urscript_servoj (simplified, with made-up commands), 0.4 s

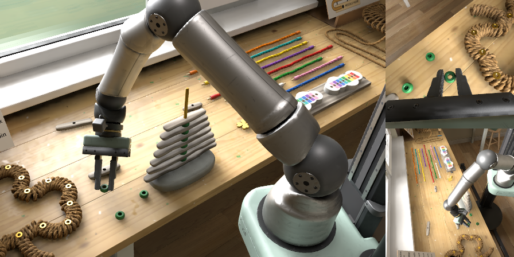R joints 44 51 -8 101 46 66 22, 415 -259 801, 20 65 -73, 96 -30 0, 22. Torso joints 503. Base. Camera 449 481 1617, -24 -72 -65, -96 26 7
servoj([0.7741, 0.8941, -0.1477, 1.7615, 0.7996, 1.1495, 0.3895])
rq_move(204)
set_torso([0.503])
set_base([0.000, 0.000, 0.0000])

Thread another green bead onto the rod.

servoj([0.8530, 0.7163, -0.2165, 1.8333, 0.7747, 1.2552, 0.4463])
rq_move(255)
